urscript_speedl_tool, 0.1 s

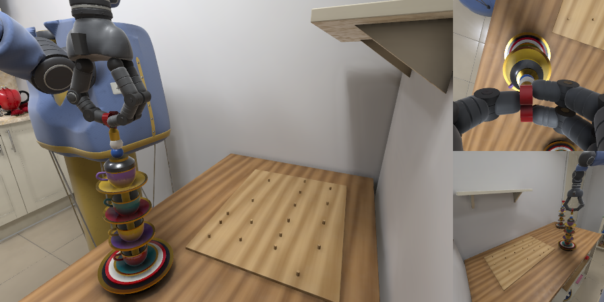R -217 109 455, 1 100 1, 98 -1 -21, 6, tips 0 -17 158, 15 11 159, -15 13 160. Base. Camera 475, 0 35 94, 100 1 0

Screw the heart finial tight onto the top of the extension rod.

speedl(in_tool([0.000, 0.000, 0.000, 0.00, 0.00, 0.00]), a=5)
rq_move(255)
set_thumb([0.000, -0.060, 0.030])
set_index([0.000, 0.040, 0.020])
set_middle([0.000, 0.070, 0.030])
set_base([0.000, 0.000, 0.00])
